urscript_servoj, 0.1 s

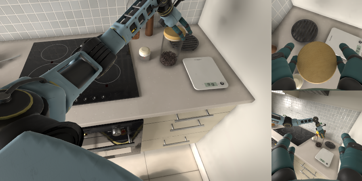R joints 30 38 9 111 -68 77 -139, 474 -182 1304, 29 95 -7, 94 -27 23, 112, tips 19 -66 131, 19 66 131, -19 66 131, -19 -66 131. L joints 64 24 -28 54 -132 72 -105, 739 261 1093, 59 -25 -77, -38 -92 0, 105, tips 19 60 131, 19 -61 131, -19 -56 132, -19 56 132. Torso joints 779. Camera 114 43 1470, 48 35 -80, 59 -81 0
servoj([0.5211, 0.6619, 0.1540, 1.9398, -1.1831, 1.3425, -2.4190]) # right
rq_move(0) # right
set_thumb([0.019, -0.066, 0.131]) # right
set_index([0.019, 0.066, 0.131]) # right
set_middle([-0.019, 0.066, 0.131]) # right
set_ring([-0.019, -0.066, 0.131]) # right
servoj([1.1248, 0.4133, -0.4880, 0.9457, -2.2973, 1.2489, -1.8359]) # left
rq_move(16) # left
set_thumb([0.019, 0.060, 0.131]) # left
set_index([0.019, -0.061, 0.131]) # left
set_middle([-0.019, -0.056, 0.132]) # left
set_ring([-0.019, 0.056, 0.132]) # left
set_torso([0.779])

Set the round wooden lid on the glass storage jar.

servoj([1.1099, 0.4017, -0.4527, 0.9556, -2.3255, 1.2616, -1.8438]) # left
rq_move(17) # left
set_index([0.019, -0.060, 0.131]) # left
set_middle([-0.019, -0.045, 0.133]) # left
set_ring([-0.019, 0.047, 0.133]) # left
